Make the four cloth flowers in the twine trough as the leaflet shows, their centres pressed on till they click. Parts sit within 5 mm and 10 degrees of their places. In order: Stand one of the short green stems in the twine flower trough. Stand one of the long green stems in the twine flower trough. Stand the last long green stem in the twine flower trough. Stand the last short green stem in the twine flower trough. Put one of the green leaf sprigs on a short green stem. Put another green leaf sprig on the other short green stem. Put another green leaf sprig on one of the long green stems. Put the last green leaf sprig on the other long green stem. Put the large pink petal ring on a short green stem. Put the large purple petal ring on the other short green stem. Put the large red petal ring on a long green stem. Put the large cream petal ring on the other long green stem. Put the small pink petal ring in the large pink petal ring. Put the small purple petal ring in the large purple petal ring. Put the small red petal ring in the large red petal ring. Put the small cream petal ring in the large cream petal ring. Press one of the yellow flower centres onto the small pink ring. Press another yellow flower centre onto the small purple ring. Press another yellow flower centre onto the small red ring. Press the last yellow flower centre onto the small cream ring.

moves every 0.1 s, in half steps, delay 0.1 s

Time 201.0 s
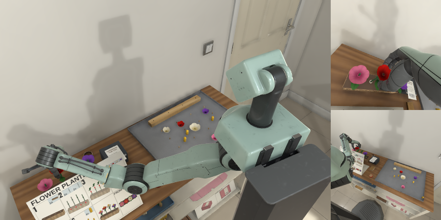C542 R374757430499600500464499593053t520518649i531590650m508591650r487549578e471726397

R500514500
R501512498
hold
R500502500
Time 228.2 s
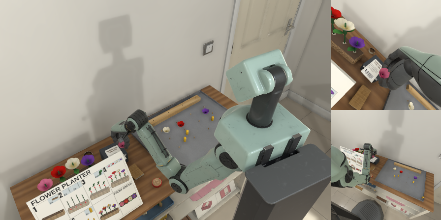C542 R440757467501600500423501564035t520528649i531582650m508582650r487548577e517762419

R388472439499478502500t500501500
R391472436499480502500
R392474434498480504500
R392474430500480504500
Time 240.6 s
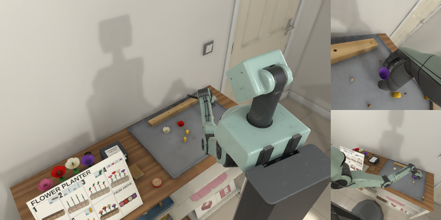C542 R562797574500600500548500588050t520522649i530591650m508591650r487548580e555748459

Rt500504500i500495500m500495500
Rt500500499i500499500m500499500
Rt500503499i500498499m500498499r500500499
Rt500501500i500499500m500499500r500500501
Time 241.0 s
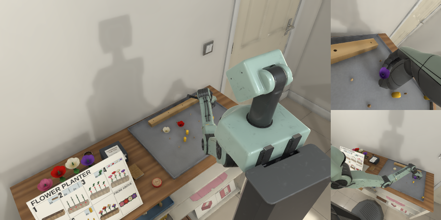C542 R562797574500600500548500588041t520526649i530585650m508586650r487548580e555748459

Rt500501500m500499500r499500500
Rt500501500i500499500m500499500r500500498
Rt500503500i500498500m500498500r500500497
Rr500500497
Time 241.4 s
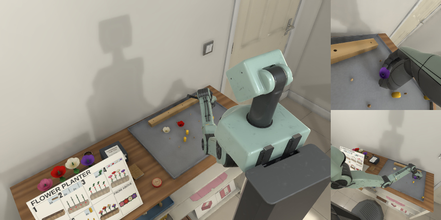C542 R562797574500600500548500588038t520527649i530584650m508585650r486548578e555748459

Ri500498500r500501497
Rt500503499i500497499m500498499
R500496500
R500488500t500502500i500498500m500498500
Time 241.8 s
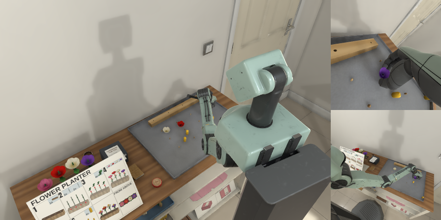C542 R562797574500600500548500588037t520528649i530583650m508584650r486549575e555748459

R500474500t500503500
R500460500
R500458500
R500468500
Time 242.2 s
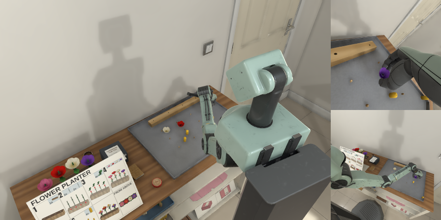C542 R562792574500600501548499588036t519528649i530582650m508583650r486549575e555747460

R498484499t500502500r500500501
R500494500t500501500i500499500
Rm500499500r500499502
hold
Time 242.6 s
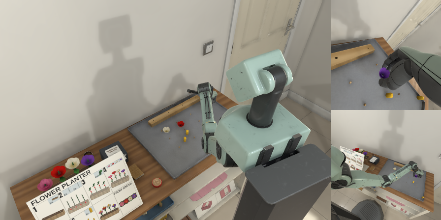C542 R562787574500600500548499588036t519527649i531582650m508583650r486549576e555747461

hold
R490498492r500500501
R477494483
R458490468500496500500r500500501
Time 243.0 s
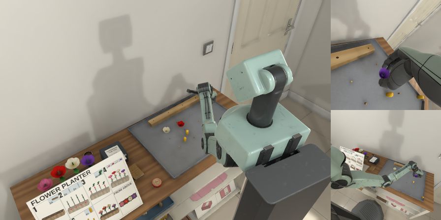C542 R561787573500600500548500588036t519527649i531582650m508583650r486548577e555747460

R440486456500492500500
R421484441500488500500r500500501
R408480431498486499500
R401478427497484501500
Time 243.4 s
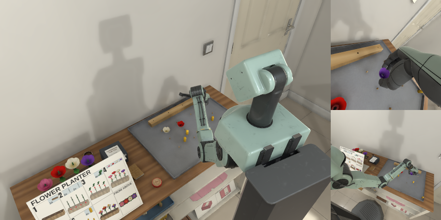C542 R544783560501600501541499591036t519527649i531582650m508583650r486548578e548755450

R397478426497480501500
R398478424497478501500
R400478425497476501500
R398478424497474501500
